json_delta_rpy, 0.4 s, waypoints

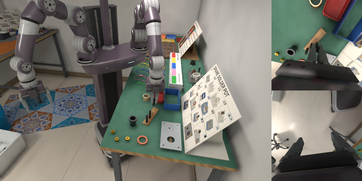R 238 -500 939, 0 0 -100, 0 100 0, 94. L 460 42 909, 0 0 -100, 49 87 0, 11. Base. Camera 1022 -396 1482, -70 40 -58, 50 87 0

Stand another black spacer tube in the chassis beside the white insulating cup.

{"right": {"position": {"x": 0.2, "y": 0.4, "z": 0.2}}, "left": {"position": {"x": -15.4, "y": 77.1, "z": 29.2}, "rotation": {"roll": 0.1, "pitch": 0.3, "yaw": 0.1}, "grip": 0.09}}
